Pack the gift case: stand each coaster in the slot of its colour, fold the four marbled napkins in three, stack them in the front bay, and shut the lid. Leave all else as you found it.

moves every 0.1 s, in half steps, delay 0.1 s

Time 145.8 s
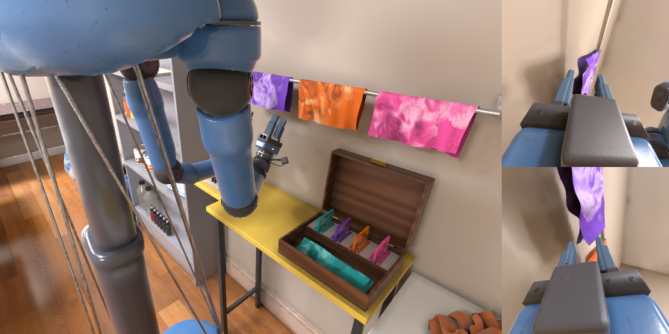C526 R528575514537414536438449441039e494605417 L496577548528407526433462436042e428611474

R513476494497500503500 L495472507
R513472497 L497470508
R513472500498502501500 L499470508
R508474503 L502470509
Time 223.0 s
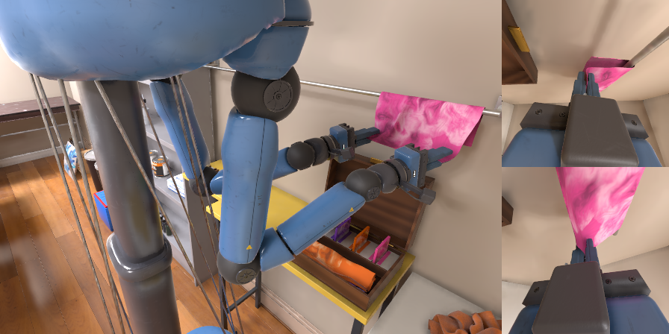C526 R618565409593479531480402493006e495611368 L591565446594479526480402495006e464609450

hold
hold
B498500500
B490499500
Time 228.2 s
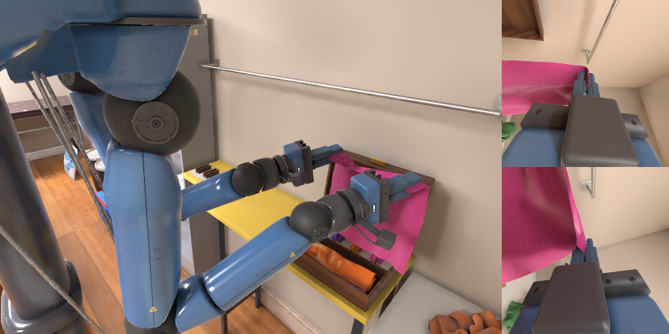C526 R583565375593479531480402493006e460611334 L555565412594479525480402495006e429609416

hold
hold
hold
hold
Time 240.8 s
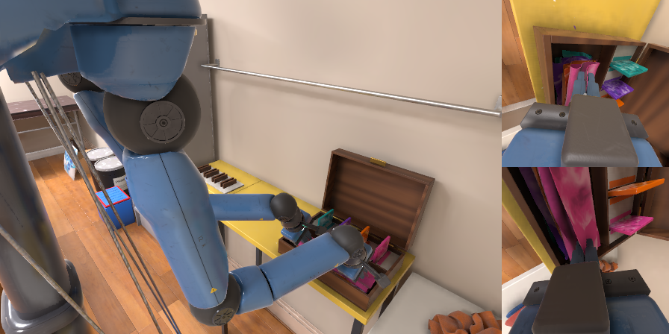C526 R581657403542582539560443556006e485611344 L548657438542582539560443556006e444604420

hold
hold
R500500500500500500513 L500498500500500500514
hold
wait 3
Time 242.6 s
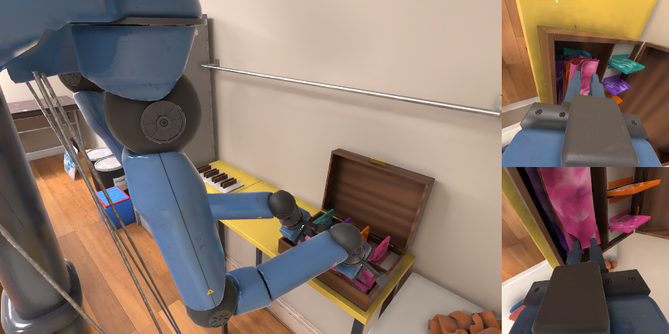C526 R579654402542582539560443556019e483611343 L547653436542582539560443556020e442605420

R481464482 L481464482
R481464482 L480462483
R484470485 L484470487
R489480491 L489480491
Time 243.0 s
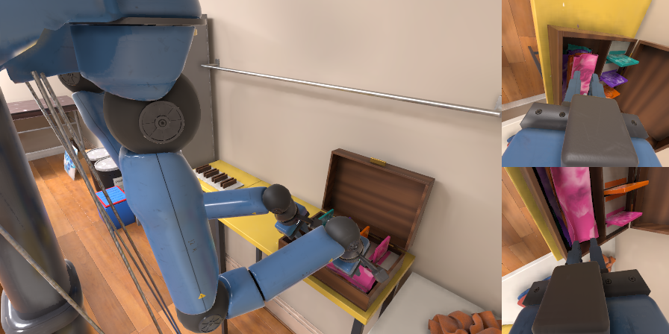C526 R575646398542582539560443556019e479612341 L542646433542582539560443556020e439606419

R495490497 L496490495
hold
R501500502
hold
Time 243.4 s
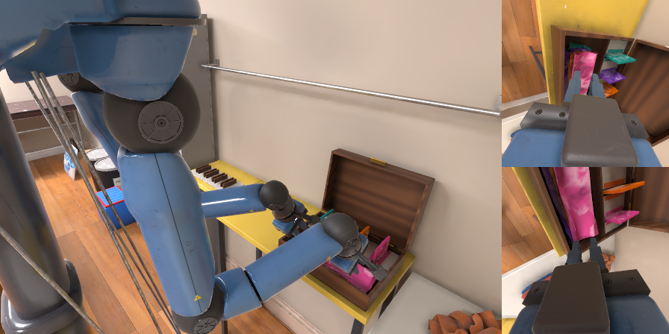C526 R573643397542582539560443556019e478612340 L541643431542582539560443556020e438606419

hold
hold
R500494500501502502500 L496496501
R501490504501504502504 L490494504500498500500
R504484507504508505500 L484490506
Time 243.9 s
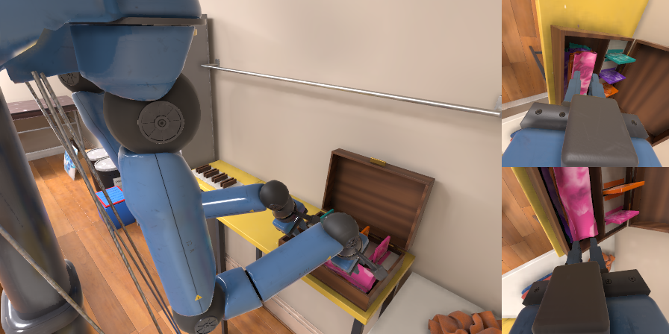C526 R574643397541582539561443555019e478612341 L541643431542582539560443556020e438606419

R504478510505512506509 L478484511500498500500
R503470513508518509500 L469480513500496500500
R503462516509522511506 L463474516
R506456519510524512500 L458472518500496500500
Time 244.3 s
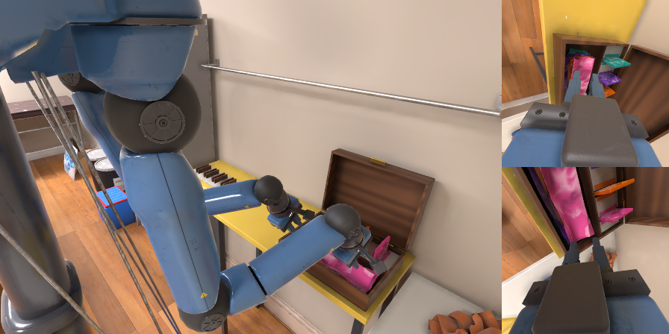C526 R574638399541582539568444547028e481612342 L536640434541582540559443557020e434608419

R507454523512526514505 L455472521500496500500
R508454528512526514500 L455474521501496502500
R509456529512528514504 L456478519501494502500
R509456532512528514500 L459484520500494500500
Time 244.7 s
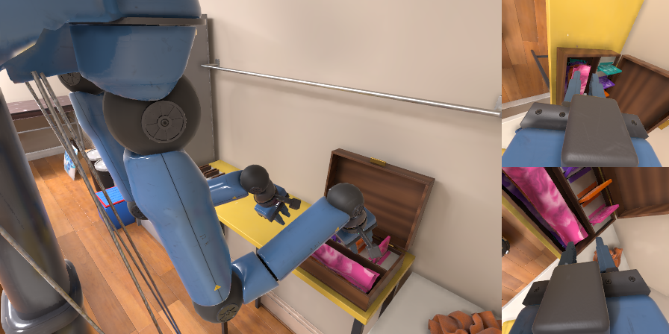C526 R576628404541583538581448528039e487610346 L526634438540582541557443559020e427610421

R507458533513528512504 L459488520500496500500
R509460535513528512500 L459490520500496500500
R510460536512528514504 L460492518500494500500
R509460537512526514500 L460494518
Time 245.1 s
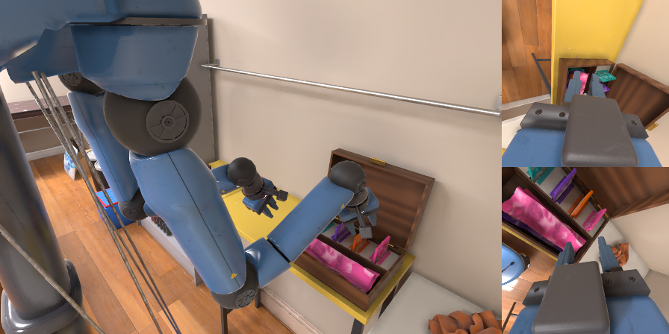C526 R578619411541583537589455504047e494608352 L517631442539582542555443561020e420611422

R510460536513526512504 L462492517500496500500
R510462536513528512500 L462492517501494502500
R509460537512528514504 L460494518501494502500
R509460537512528514500 L460494518500496500500
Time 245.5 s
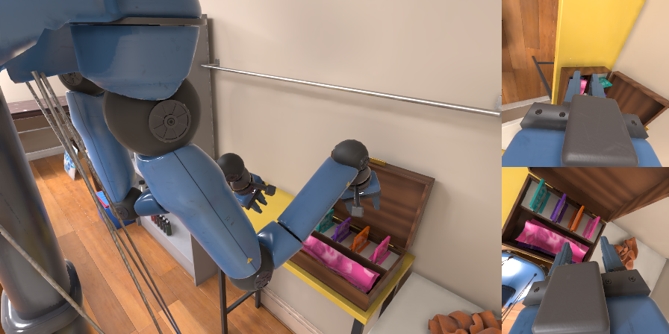C526 R580611420540584537592464481055e502604359 L508629446537582544553443563020e413612423

R510460536513528512503 L460494518500496500500
R511462538513528512500 L460494518500496500500
R514464541512526514503 L462494517500496500500
R518466542512526514500 L460496518500494500500
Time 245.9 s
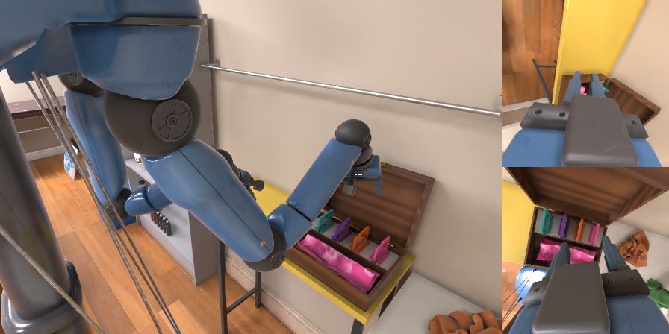C526 R582602428540584536588477459062e508599366 L500628450536582545551443564020e406612423

R521468545512526511503 L462496520500494500500
R525472550511524509500 L462496520501494502500
R530476553511522509500 L460498518501494502500
R532482549511520509500 L462498517500494500500
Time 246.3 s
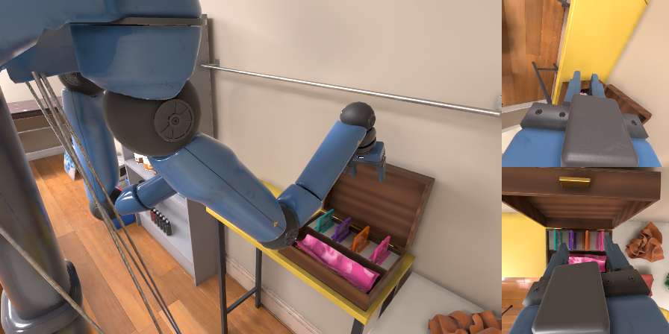C526 R587595438539585536580489441068e515592375 L491627454533582546548443566020e399612422

R531484545509516508500 L466500516500494500500
R526486539507514505500 L474500512
R520490530505512503503 L478498508500496500500
R514494519504508502500 L484500506
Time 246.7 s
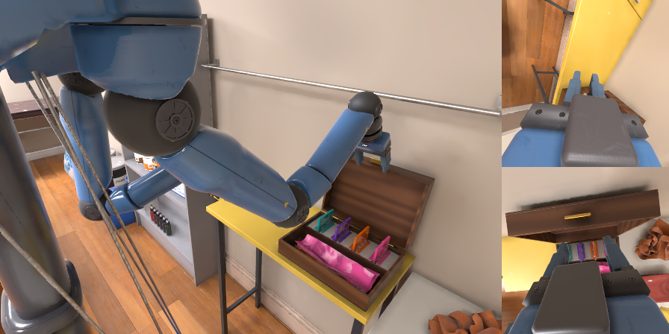C526 R594592448538585536571498430068e521584382 L484627458532582547546443568020e393611421

R508496512501504502500 L491500505
R505496506
hold
L499500498
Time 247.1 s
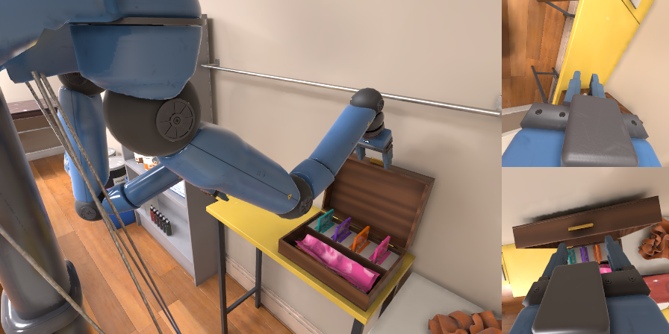C526 R596591452539585536568499427071e522581384 L481627459531582548545443569020e391611421

hold
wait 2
R501500504
R505502509
R512504514
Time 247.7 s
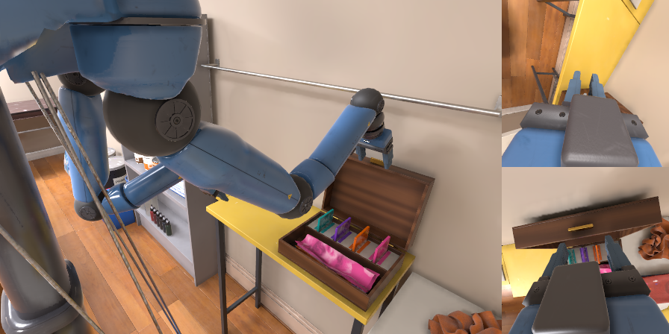C526 R596591452539585536568499427071e523581384 L481627459531582548545443569020e391611421

R517506520
R518504524
R518506524
R518506521
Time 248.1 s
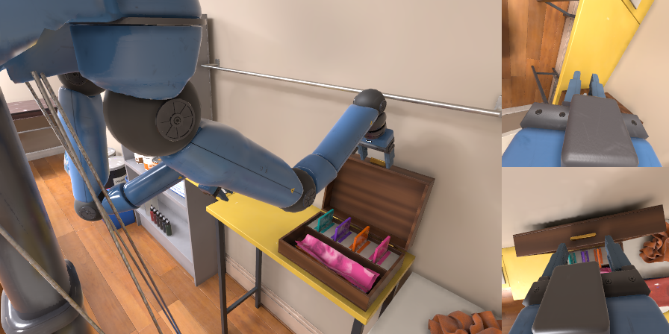C526 R600592456538585536568499427071e524577386 L481627459531582548545443569020e391611421

R514506517
R510504512
R509506508
R507504505
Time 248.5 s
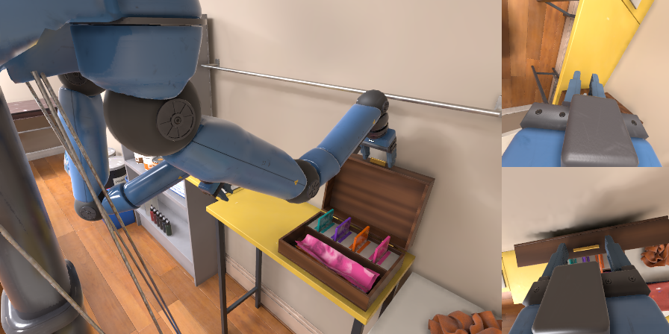C526 R603594460538585536568499427071e526573388 L481627459531582548545443569020e391611421

R504500505
hold
hold
hold
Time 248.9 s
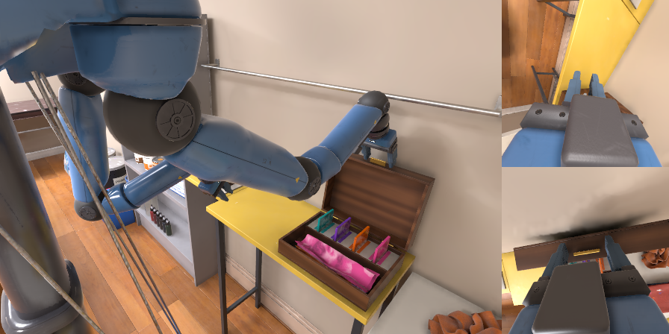C526 R604594461539585536568499427071e527572389 L481627459531582548545443569020e391611421

R499500498501502502495
hold
R500500500500500500500
R500500500500498500495
hold
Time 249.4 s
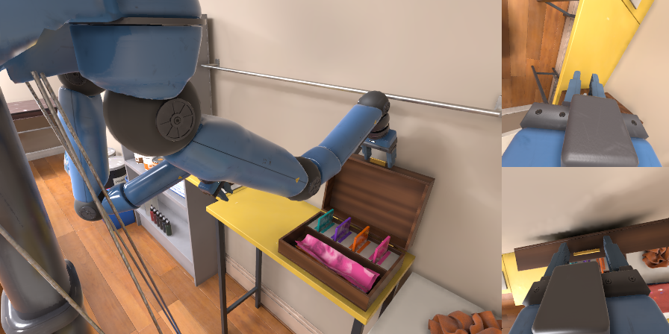C526 R604594461538585536568500427066e527572389 L481627459531582548545443569020e391611421

R500500500500500500495
hold
R500500500500500500495
hold
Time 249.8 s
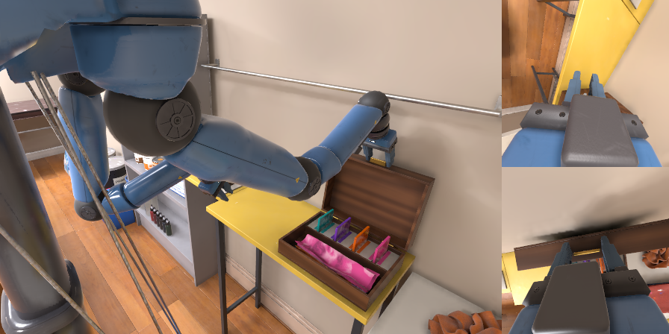C526 R604594461538585536568500427057e527572389 L481627459531582548545443569020e391611421

R500500500500500500495
hold
R500500500500500500495
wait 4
R499500498502500499500
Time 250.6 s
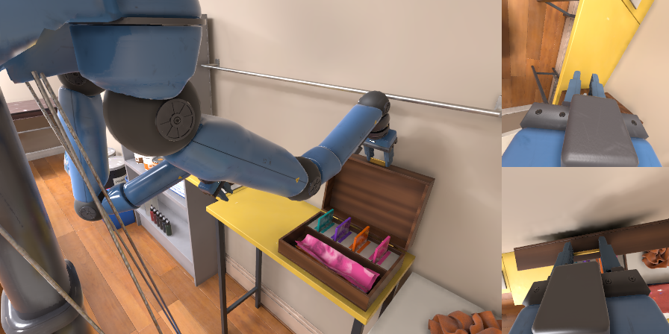C526 R604594461538585536568500427050e527572389 L481627459531582548545443569020e391611421

R496500495
R492498494502500499500
R491498492502500499500
R489498491502500499500
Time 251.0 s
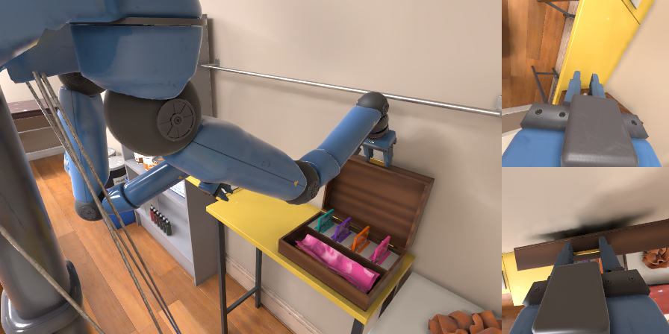C526 R603594460539584537568500427050e526574388 L481627459531582548545443569020e391611421

R489498491502500499500
R492500491502502499500
R492500491502502499500
R492500491502502499500
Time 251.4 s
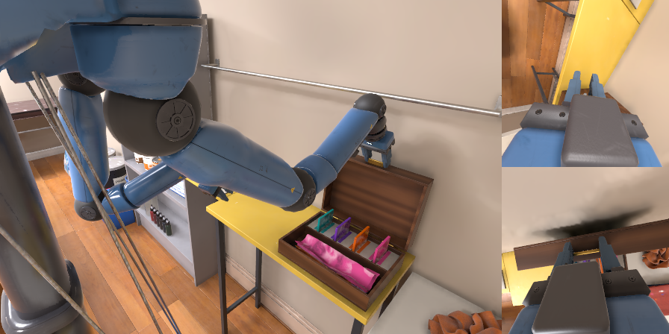C526 R601594458541583539568500427050e524578386 L481627459531582548545443569020e391611421

R492500494502502499500
R492500494502502499500
R491500492
R492500491502502499500
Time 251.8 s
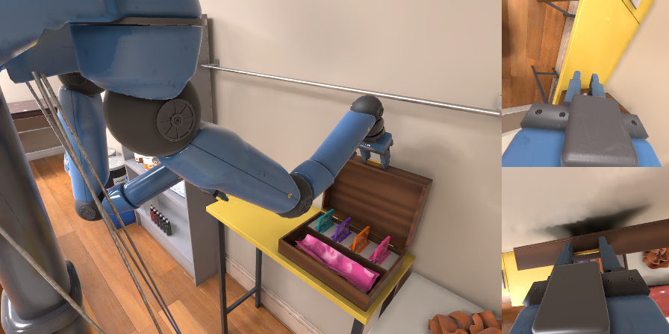C526 R600594457542581540568500427050e522581384 L481627459531582548545443569020e391611421

R492500491
R493500492502502499500
R496500495
hold
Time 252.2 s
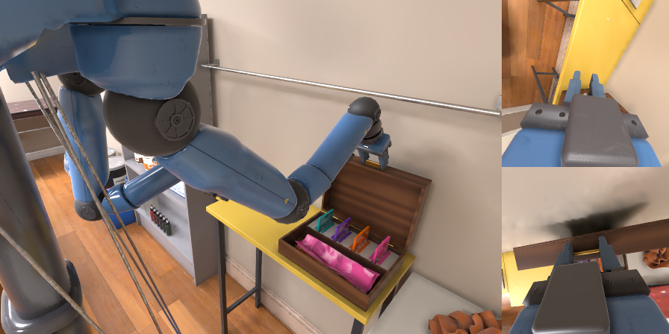C526 R598593455544580541568500427050e521583383 L481627459531582548545443569020e391611421

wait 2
R499500498
R493500492502502499500
R487500488502502496500
R481502482503502495500
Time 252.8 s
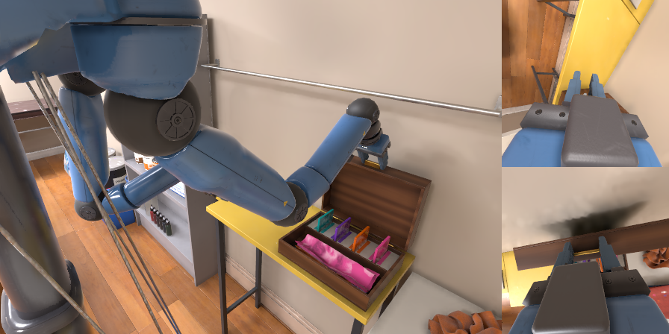C526 R597593454545579542568500427050e520584382 L481627459531582548545443569020e391611421

R479502479503500495500
R478504477503500495500
R476504476505500493500
R473506475505500493500
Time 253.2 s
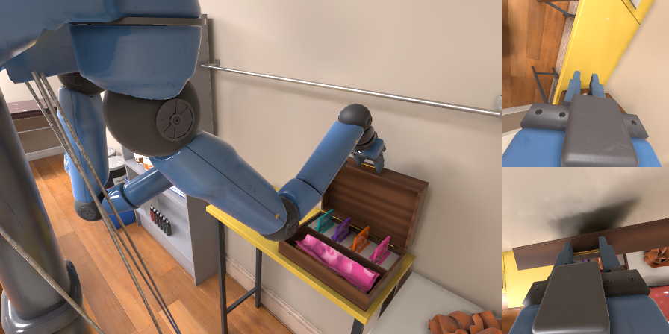C526 R592594450548575545568500427050e515591377 L481627459531582548545443569020e391611421

R472508474505500493500
R471510472506502492500
R471510472506502492500
R471512472506500492500
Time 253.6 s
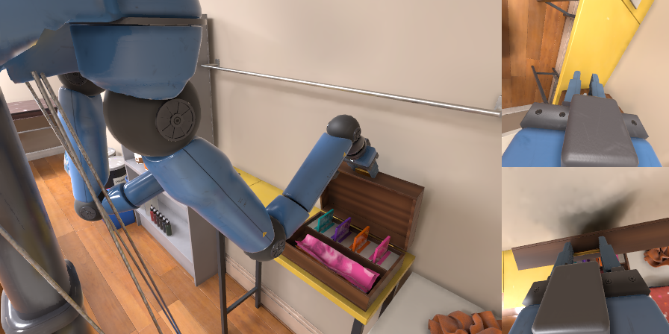C526 R586595443553569549568500427050e508598371 L481627459531582548545443569020e391611421

R471514472506500492500
R470516471506500492500
R471518472506502492500
R471520472508502491500
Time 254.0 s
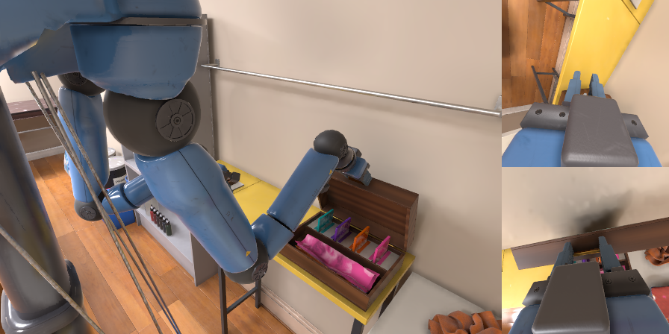C526 R580598437557563553568501427050e498605362 L481627459531582548545443569020e391611421

R472520474508500491500
R473522475506500492500
R475522477505502490500
R476524476505502490500
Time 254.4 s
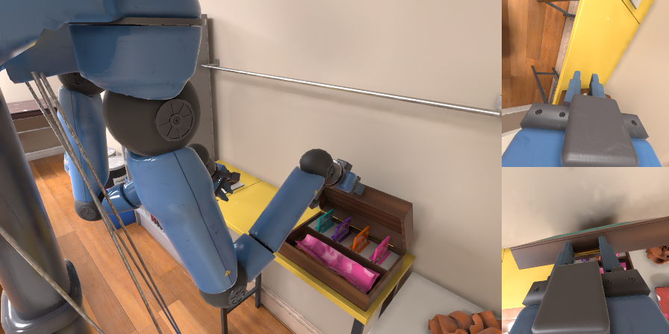C526 R573602431561555557568501427050e488610352 L481627459531582548545443569020e391611421

R478524477506500492500
R480522480505500490500
R481522482503500492500
R484522485505502493500
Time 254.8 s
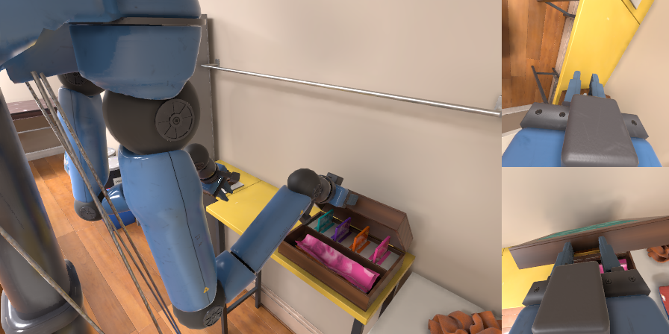C526 R568607426564548560568501427050e478612343 L481627459531582548545443569020e391611421

R485520486503502495500
R487518488503502495500
R489514491502500493500
R495508494
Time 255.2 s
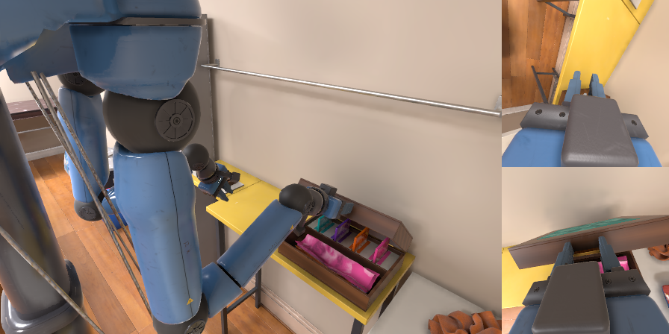C526 R565611423566543562568501426050e471612337 L481627459531582548545443569020e391611421

hold
hold
hold
R497506497500502497500
R492512494502502496500
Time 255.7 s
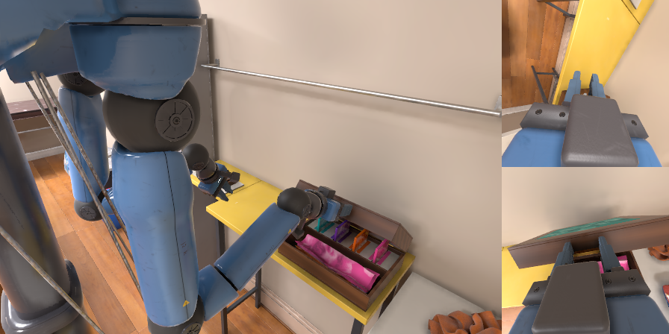C526 R564612423566542562568501427050e469612335 L481627459531582548545443569020e391611421

R488518489503502495500
R488522489503502495500
R487522488503502495500
R487526488502500493500
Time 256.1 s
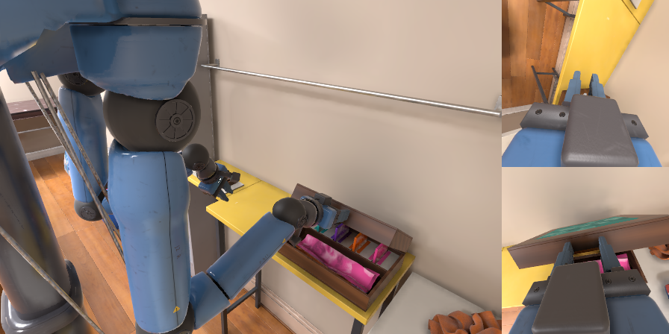C526 R562615420568537563568501426050e465612331 L481627459531582548545443569020e391611421

R485528486503500492500
R485528486505502490500
R485530486505502490500
R485532486505500493500
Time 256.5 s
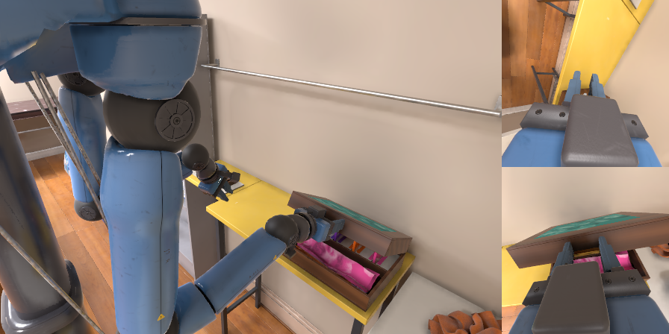C526 R559621417570531565568501426050e459611326 L481627459531582548545443569020e391611421

R487534488505500493500
R487534488505502490500
R488534489505502490500
R488534489505500490500
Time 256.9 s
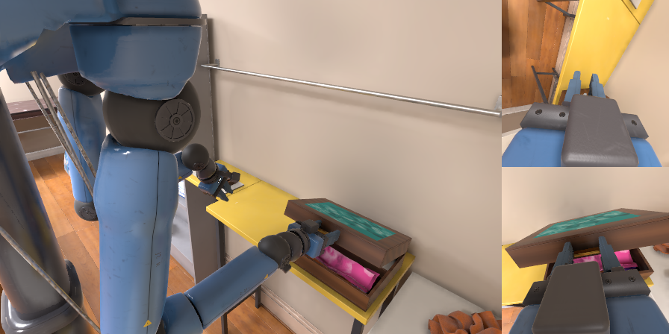C526 R556628414571523566568501426050e455609322 L481627459531582548545443569020e391611421

R491532489505500490500
R492532491506502492500
R492532491505502493500
R493530492505500493500
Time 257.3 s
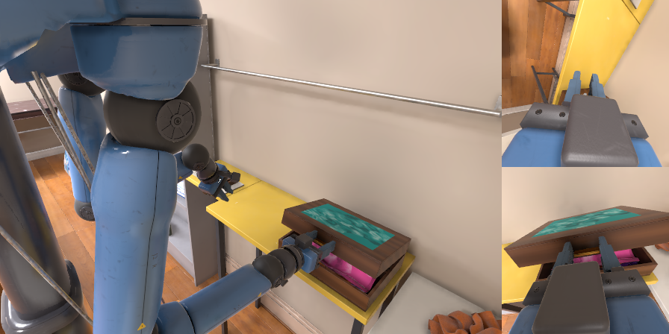C526 R554636412573515567568501426050e453609321 L482627459531582548545443569020e391611421

R496528493505500493500
R498526494503500495500
R498522494502502496500
R499518496502502496500
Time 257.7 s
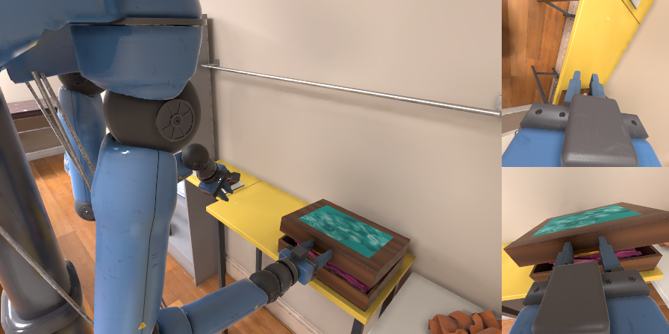C526 R552642411573509568568501426050e453609321 L481627459531582548545443569020e391611421

R500510497
hold
hold
R502500499499500498500
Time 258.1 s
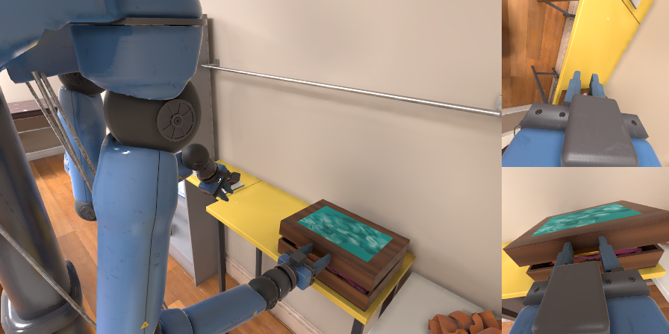C526 R552645411573507567568501426050e454609322 L481627459531582548545443569020e391611421

R500504497500500497500
R500508497
R500508497500502497500
R500508497500502497500
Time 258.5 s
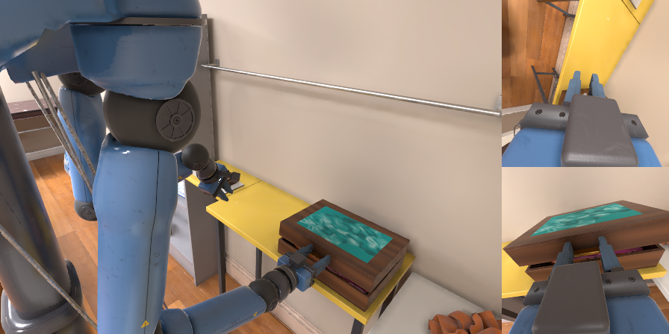C526 R551646411573506568568501427050e454609322 L481627459531582548545443569020e391611421

R500508497500502497500
R500510497500502497500
R500510497500502497500
R500510497500502497500
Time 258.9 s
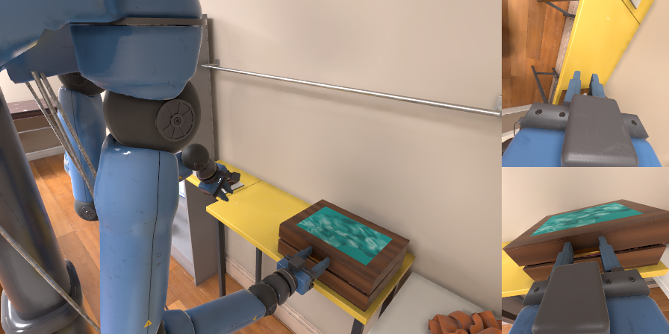C526 R551648410573503568568501426050e455610323 L481627459531582548545443569020e391611421

R500508497500500497500
R500508497502500499500
R500508497502502499500
R500510497502502499500
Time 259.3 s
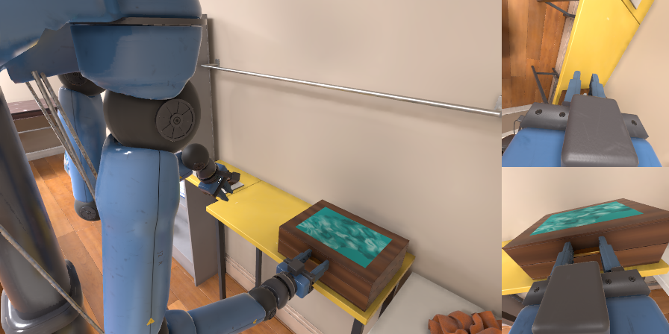C526 R551650410573501568568500427050e456610324 L481627459531582548545443569020e391611421

R500514497
R500518497
R500518497
R500516497
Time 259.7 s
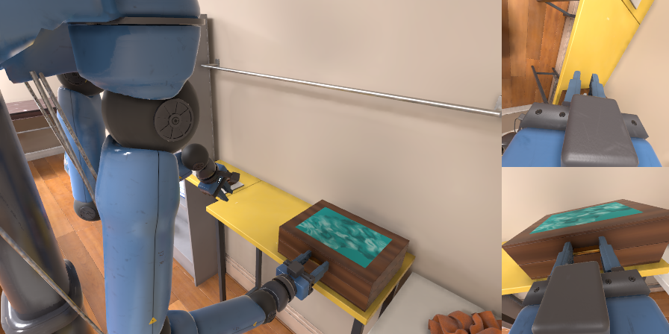C526 R551651410573499568568500427050e457610325 L481627459531582548545443569020e391611421

R500512497
hold
hold
R500504497498502501525
R499500498
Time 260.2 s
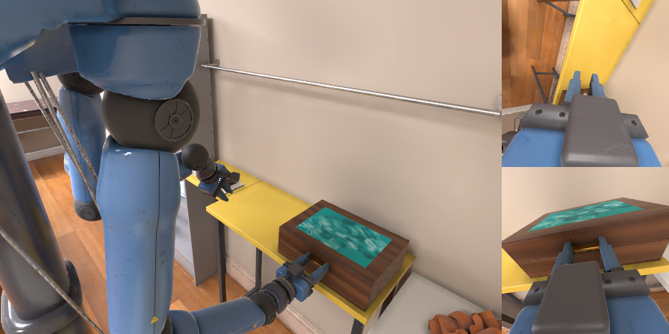C526 R551652410573499568568500427050e458610325 L481627459531582548545443569020e391611421

R499498498500502503500
hold
hold
hold
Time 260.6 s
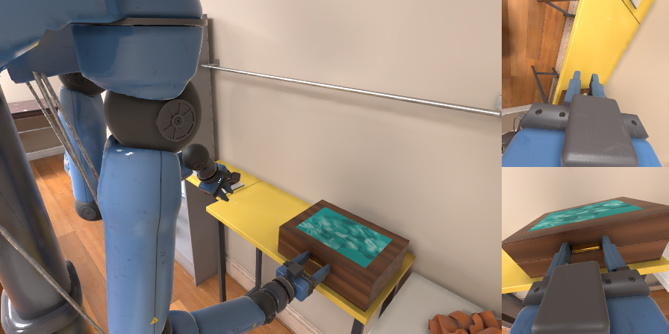C526 R551652410574500568568500426068e457610324 L482627459531582548545443569020e391611421

hold
hold
hold
hold
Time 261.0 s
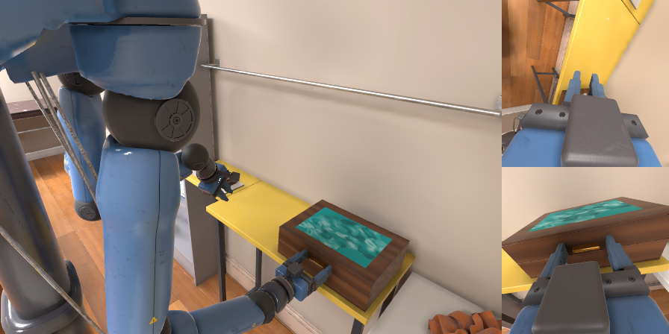C526 R551652410574500567567500426075e457610324 L481627459531582548545443569020e391611421

R500500500
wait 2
R496500495500500500503 L500500500500498500508
R489498491500500500511 L500500500500498500529
R481496482
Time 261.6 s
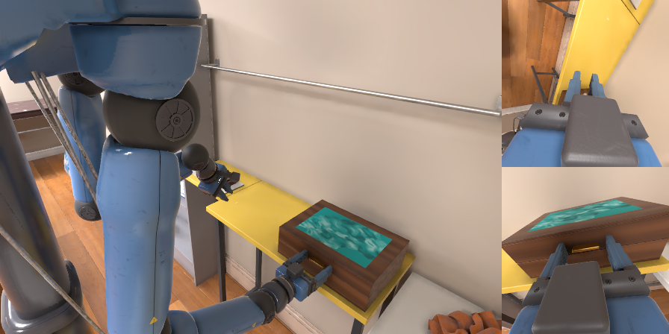C526 R551652410574500567567500426075e457610324 L481627459531582548544443569020e391611421

R472494474500500500516 L500498500502500499540
R464492468 L500498500502502499540
R460488463500500500503 L500498500500502500540
R459484462 L500500500500500500536
